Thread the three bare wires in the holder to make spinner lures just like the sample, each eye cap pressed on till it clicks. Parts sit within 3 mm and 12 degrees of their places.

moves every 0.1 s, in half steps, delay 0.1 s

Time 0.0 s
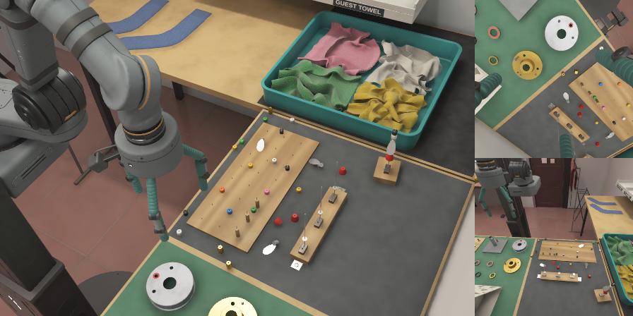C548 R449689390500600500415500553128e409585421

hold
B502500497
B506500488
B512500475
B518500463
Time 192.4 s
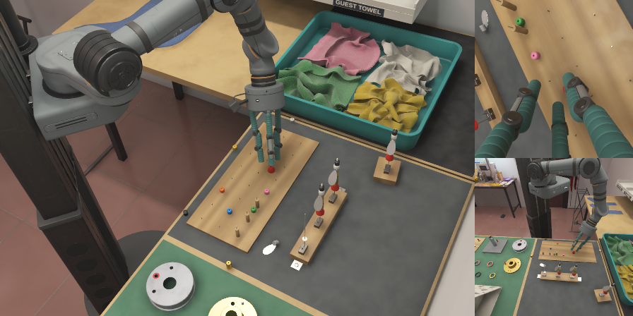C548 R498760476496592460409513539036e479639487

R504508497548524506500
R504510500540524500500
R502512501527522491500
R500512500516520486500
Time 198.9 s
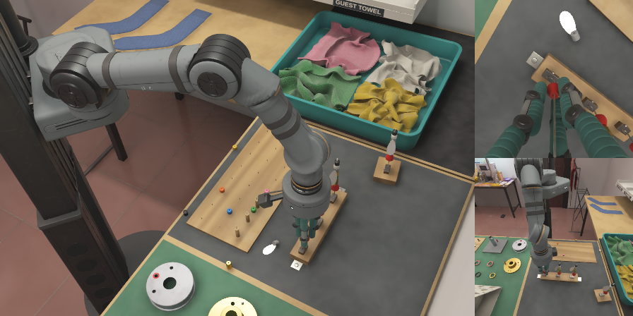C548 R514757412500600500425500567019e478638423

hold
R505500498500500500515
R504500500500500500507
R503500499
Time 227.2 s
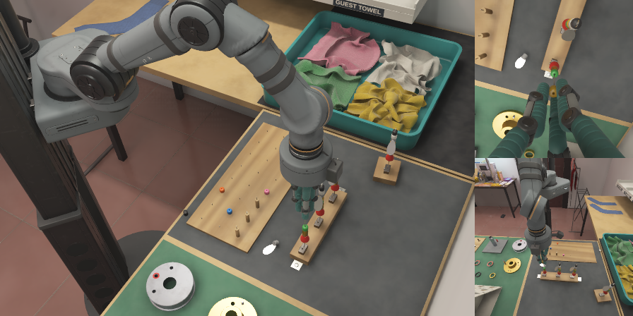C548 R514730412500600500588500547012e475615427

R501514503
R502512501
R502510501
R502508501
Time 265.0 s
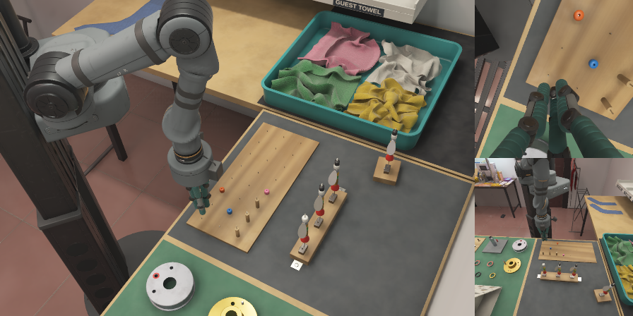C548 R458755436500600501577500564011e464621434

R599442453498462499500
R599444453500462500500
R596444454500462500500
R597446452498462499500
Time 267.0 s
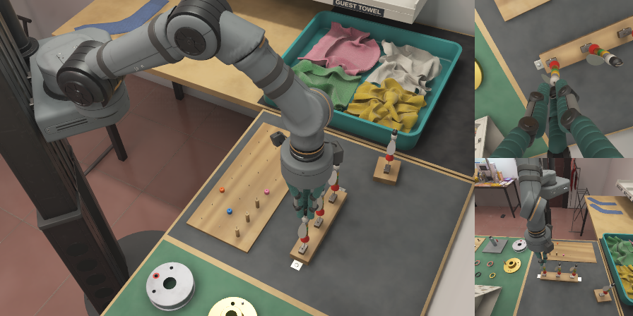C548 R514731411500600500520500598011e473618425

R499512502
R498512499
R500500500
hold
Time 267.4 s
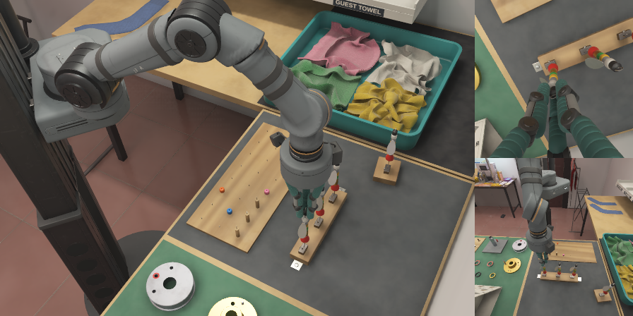C548 R514732412501600500521500598011e472619425

hold
R498500499
hold
hold
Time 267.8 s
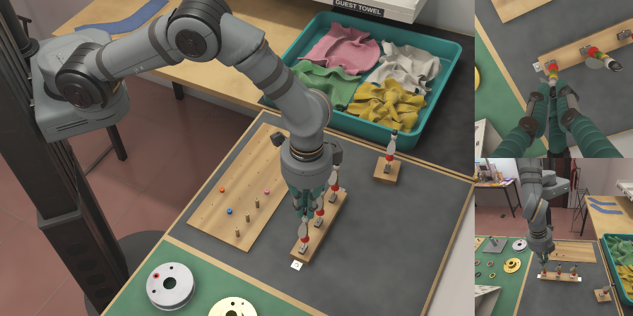C548 R514732412500600500521500598011e472619425

hold
R501502498
R501504498
R501504498
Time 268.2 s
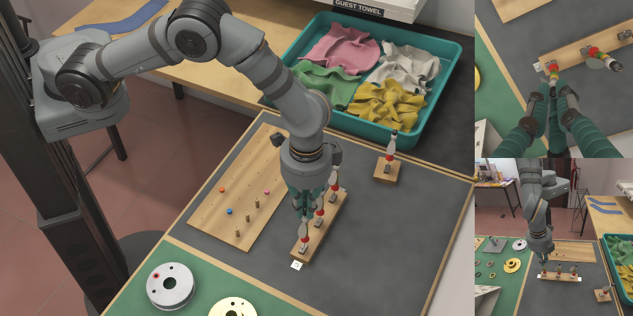C548 R514733412500600500521500598011e472619425

R501502498
hold
hold
R500506500
R498512499
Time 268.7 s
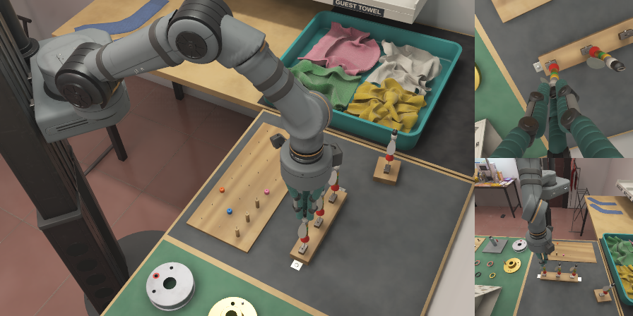C548 R514733411500600500521500598011e473620425

R498516499
R500516500
R501514498
hold
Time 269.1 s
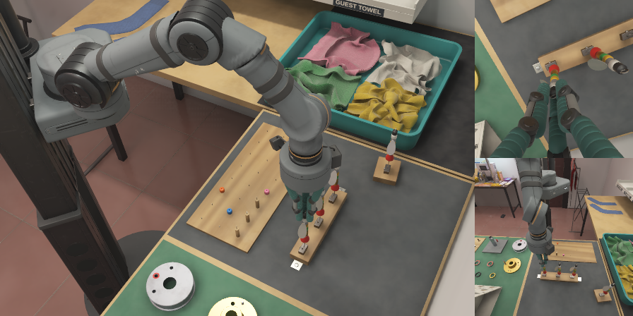C548 R514735412500600500521500598011e473621425

hold
R501512498
R501506498
R501504498
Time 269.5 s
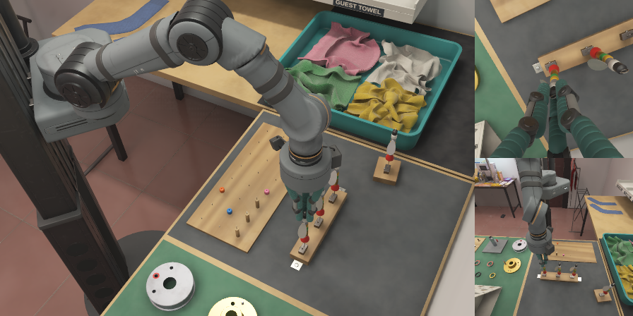C548 R514735412500600500521500598011e473621425

hold
R499502497
hold
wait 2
R501500498
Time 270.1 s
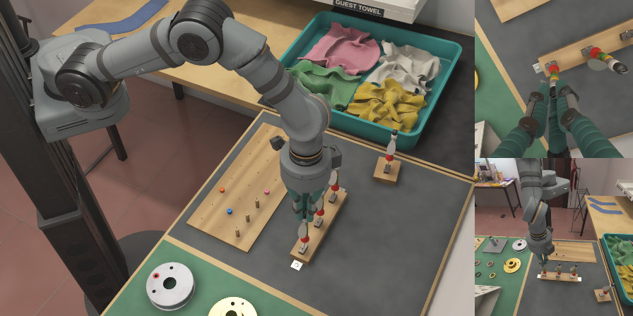C548 R514735412500600500520500598010e473620425

hold
hold
R499498497500500500535
hold
hold
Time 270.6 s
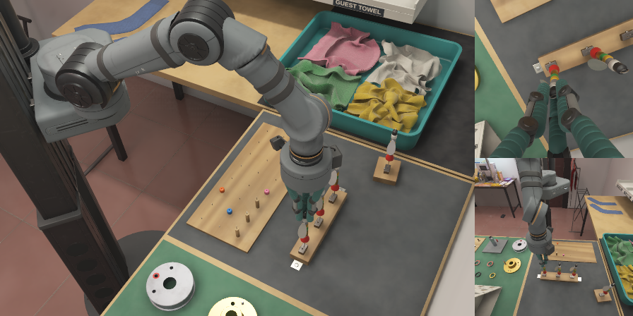C548 R514735411500600500521500598016e473620425

R499500502
hold
hold
hold
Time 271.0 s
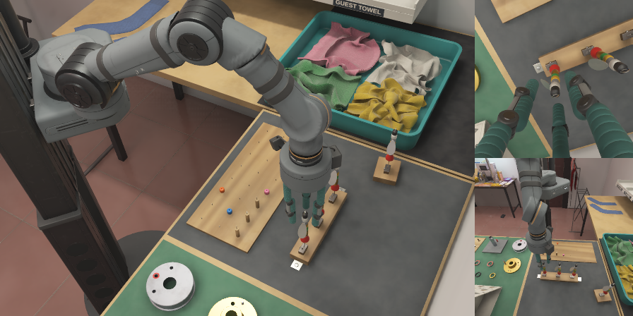C548 R514735411500600500521500598046e473620425

hold
R500482500
R498448499
R477420498
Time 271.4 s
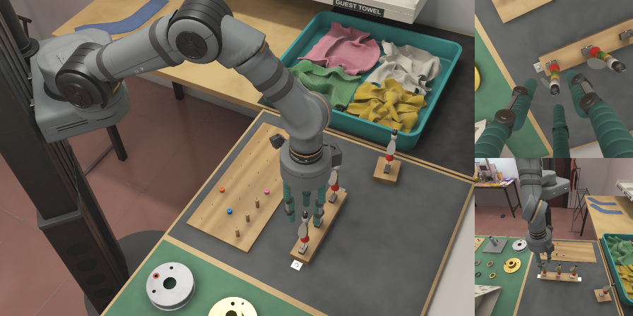C548 R514730411500600500520500598046e471617425

R443410494
R411424490
R393456488
R398480490
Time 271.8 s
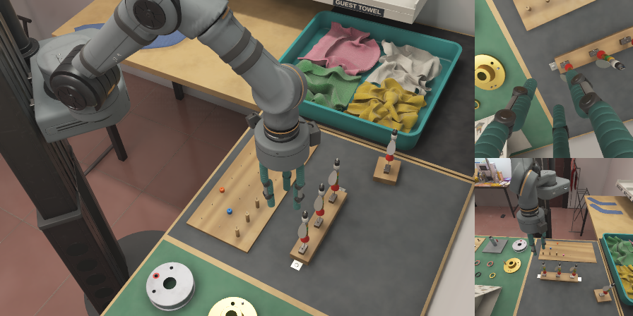C548 R497714409501600499520500598046e455602425

R424490496
R455494500
R482498500
hold
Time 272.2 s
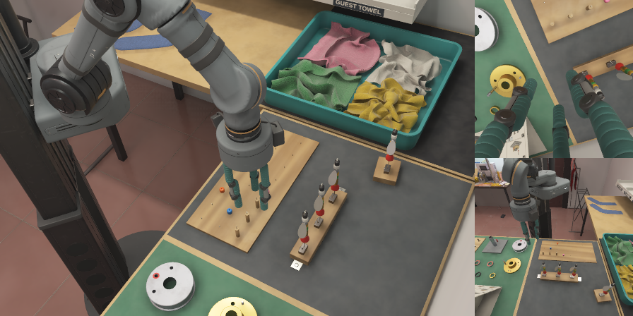C548 R486712409501600500520500598046e446597425

hold
hold
hold
hold
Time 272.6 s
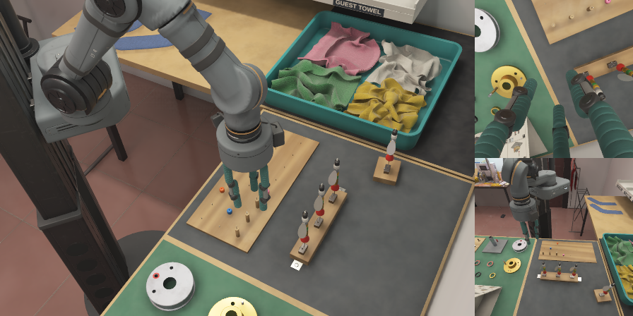C548 R486712409500600500521500598046e447597425

R500500500
hold
hold
hold
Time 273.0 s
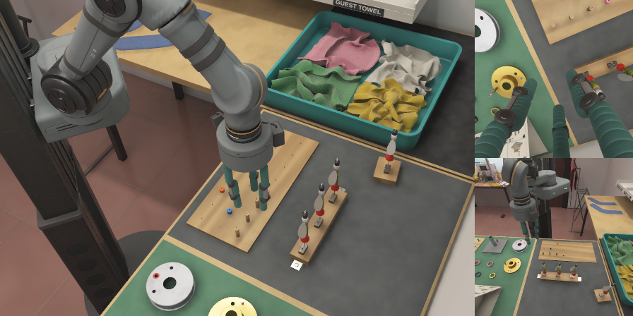C548 R486712409500600500521500598046e447597425

hold
hold
hold
hold
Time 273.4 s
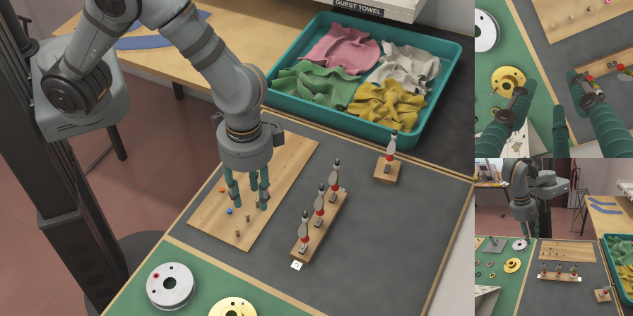C548 R486712409500600500521500598046e447597425

done
